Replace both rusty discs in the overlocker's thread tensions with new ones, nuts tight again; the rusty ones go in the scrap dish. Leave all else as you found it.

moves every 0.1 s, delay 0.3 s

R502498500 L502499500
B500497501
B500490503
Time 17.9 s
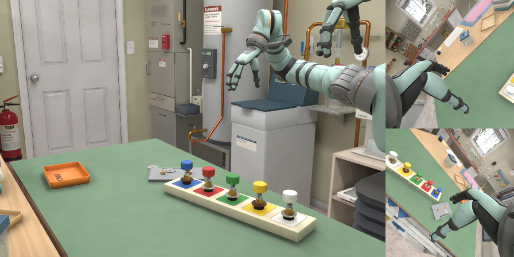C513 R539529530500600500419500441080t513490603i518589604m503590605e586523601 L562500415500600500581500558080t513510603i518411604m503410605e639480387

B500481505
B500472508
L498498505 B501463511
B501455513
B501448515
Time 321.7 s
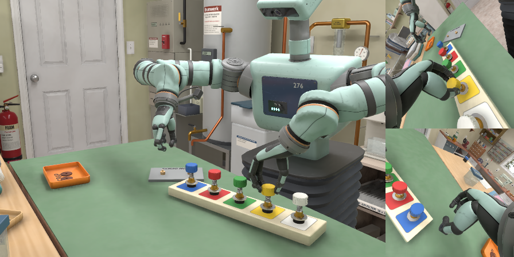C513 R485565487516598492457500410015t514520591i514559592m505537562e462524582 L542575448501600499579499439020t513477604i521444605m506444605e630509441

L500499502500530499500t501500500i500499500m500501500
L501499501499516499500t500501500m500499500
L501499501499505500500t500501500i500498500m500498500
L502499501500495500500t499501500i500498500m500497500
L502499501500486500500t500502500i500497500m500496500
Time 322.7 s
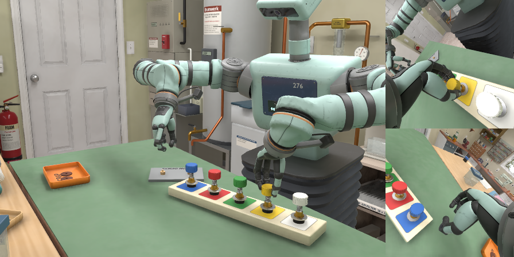C513 R485565487516598492457500410015t514520591i514559592m505537562e462524582 L542575448500600500541500409031t513482604i521440605m506438605e618523439

L500498500500451500500
L500498501500452500500
L501498502500454500500
L501498502499454500500
L500498501499452500500
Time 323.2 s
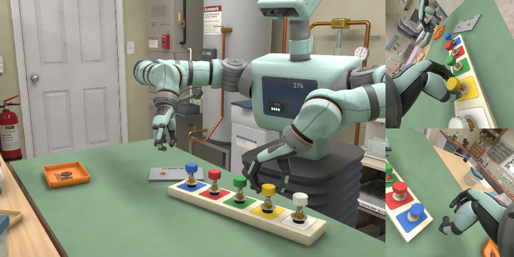C513 R485565487516598492457500410015t514520591i514559592m505537562e462524582 L542575448501600500597499477033t513484604i520438605m506438605e635515440

L499498500499451501500
L499498500499451501500e466493499
L499498500499450500500
Re500500499 L500498500499450499500e452485506
L500498501499458499500t500494500i500505500m500505500
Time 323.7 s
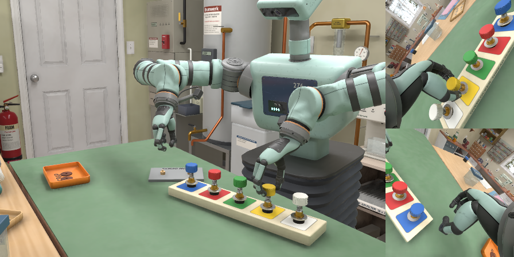C513 R485565487516598492457500410015t514520591i514559592m505537562e462524582 L543575448501600501584499554033t513484604i520438605m506438605e631509441

L500498501499470499500
L501498501499482499500i500505500m500505500
L502498501499492500500t500498500i500505500m500505500
Lt501495499i500503499m500503499
Lt502484496i499507498m499507497
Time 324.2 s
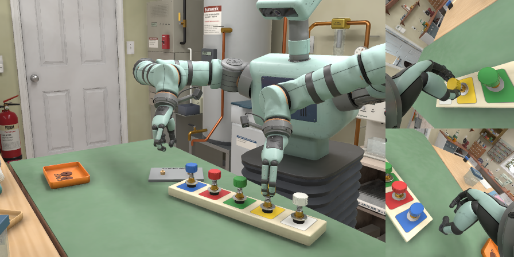C513 R485565488516598492457500410015t514520591i514559592m505537562e462523582 L542575448500600501517499599025t512480605i520442605m506441605e611502444

Lt503475491i498511496m499511495
L501498501500504500500t503474490i498512496m499511495
L501498500500511500500t503474490i498514496m500512495
L501499500500522500500
L501499500501535500500
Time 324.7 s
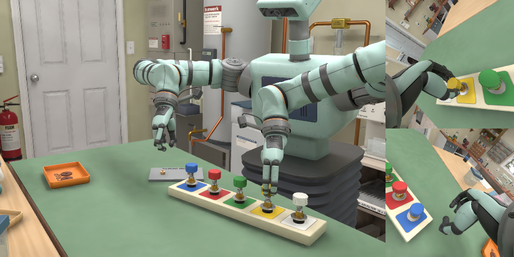C513 R485565487516598492457500410015t514520591i514559592m505537562e462523582 L542575448500600500513500599021t512477604i520443605m505444605e609501444

L501499500501544500500
L501499501500547500500
L501500501500547500500e534508499
L501500501501547500500
L501499501501542500500
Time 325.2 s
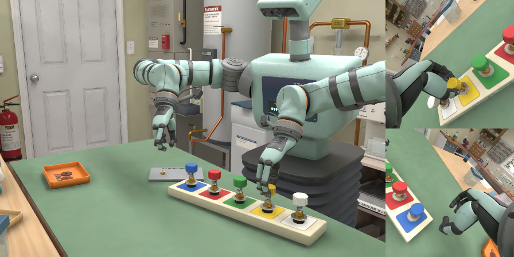C513 R485565487516598492457500410015t514520591i514559592m505537562e462523582 L542575448501600500567499574020t512477604i520443605m506444605e623507441

L501499501501534501500
L501499501500528501500
L501499502500526500500
L500499502500526500500
L500499502500527500500
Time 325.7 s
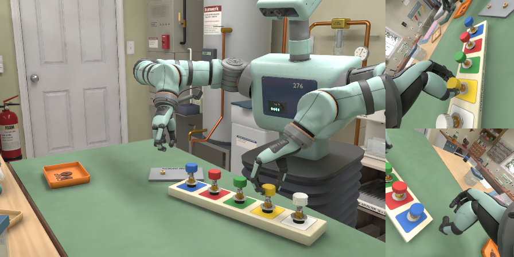C513 R485565487516598492457500410015t514520591i514559592m505537562e462523582 L542575448501600500599499513020t512476604i520443605m505444605e636510441

L501499502500527500500
L501499502500527500500
L501499502500527500500
L501499502500526500500
L501499503499526500500
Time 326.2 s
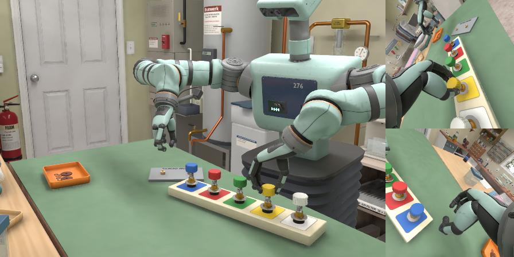C513 R485565487516598492457500410015t514520591i514559592m505537562e462523582 L542575448500600501591500459020t513476604i520443605m505444605e634515440

L502499503499527500500e479507498
L502499502500521500500
L502499502500510499500
L502499503499503499500
hold
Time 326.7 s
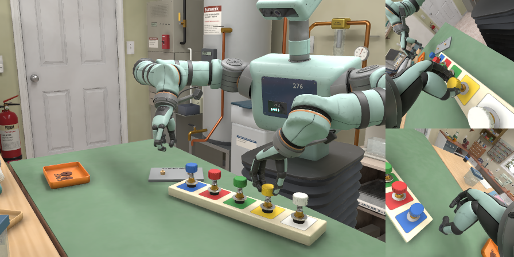C513 R485565487516598492457500410015t514520591i514559592m505537562e462523583 L542575448500600501561501421020t515477604i520443605m505444605e627521439

Lt498475490i498515495m500510496
L501498502500500500500
hold
hold
hold
L500498501500500500500
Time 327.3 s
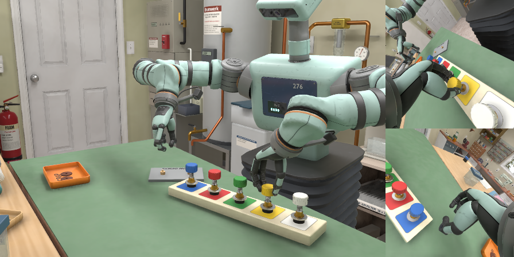C513 R485565487516598492457500410015t514520591i514559592m505537562e462524583 L542575448500600501558501418020t515477604i519443605m505445605e624521438

Lt497475490i499515495
hold
hold
L502499502499500499500t497482494i499511497m500507497
Lt499495498i500503499m500502499
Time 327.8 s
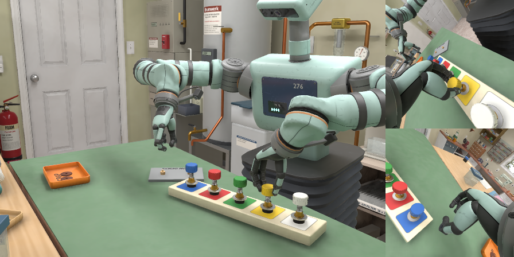C513 R485565487516598492457500410015t514520591i514559592m505537562e462524583 L542575448499600501558502419020t515477604i519443605m505445605e624521438

L502499502t500501500i500499500m500499500
L503499502500499500500t500501500i500498500m500498500
Lt500501500i500498500m500498500
Lt500502500i500498500m500497500
Lt499506500i500494500m501493500
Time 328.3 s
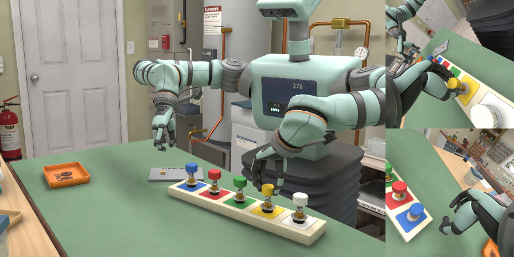C513 R485565487516598492457500410015t514520591i514559592m505537562e462524582 L542575448500600501558500419023t515479604i520442605m505444605e625521438

Lt499508500i500493500m501490500
Lt498506500i500495500m501490500
Lm500496500
Lm500500501
L500495501499498500500m500502500
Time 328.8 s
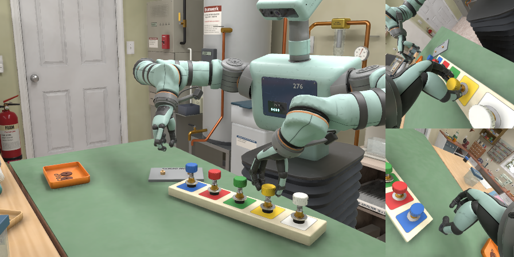C513 R485565487516598492457500410015t514520591i514559592m505537562e462524582 L542575448500600501559501419037t514485604i520435606m505436605e625521438

L500490501500494500500
L501484501500490500500
L501478501500485500500
L505473499500483500500
L511471495500482500500
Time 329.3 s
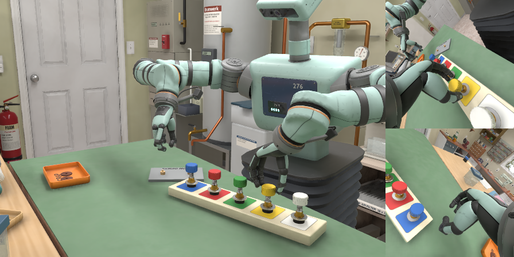C513 R485565487516598492457500410015t514520591i514559592m505537562e462524582 L542573448500600501562500422040t513487604i520434606m505434605e626520439

L515471493500483500500
L518472492500484500500
L516477492500488500500
L511483495500492500500
L506490498500495499500
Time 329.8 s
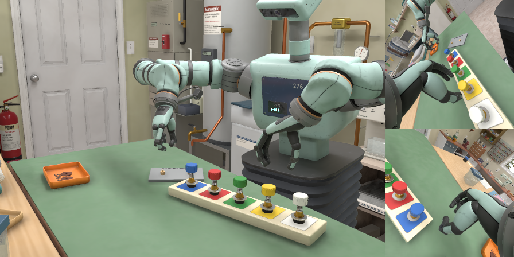C513 R485565487516598492457500410015t514520591i514559592m505537562e462524582 L547558445500600500585500447040t513487604i520434606m505434605e636512441

hold
L500499501500500500500
L500499501
hold
hold
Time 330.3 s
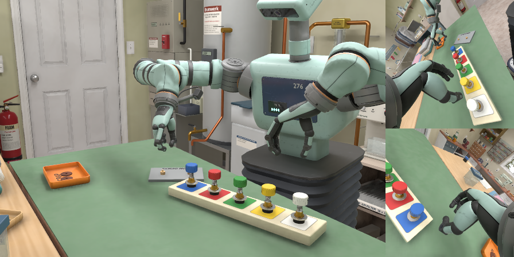C513 R485565487516598492457500410015t514520591i514559592m505537562e462524582 L551553443500600500591500458040t513487604i520434606m505434605e643508443

hold
hold
hold
hold
hold
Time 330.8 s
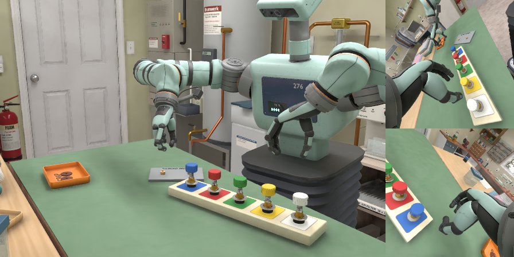C513 R485565487516598492457500410015t514520591i514559592m505537562e462524582 L551553443500600500590500457040t513487604i520434606m505434605e643508443

L501498501
hold
hold
hold
hold
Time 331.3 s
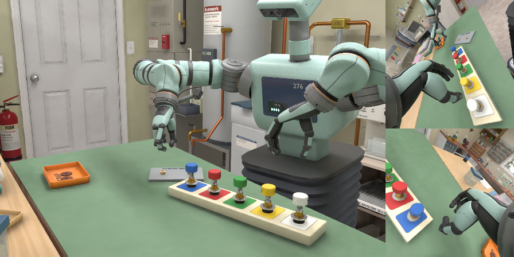C513 R485565487516598492457500410015t514520591i514559592m505537562e462524582 L551553443500600500590500457040t513487604i520434606m505434605e643508443

done
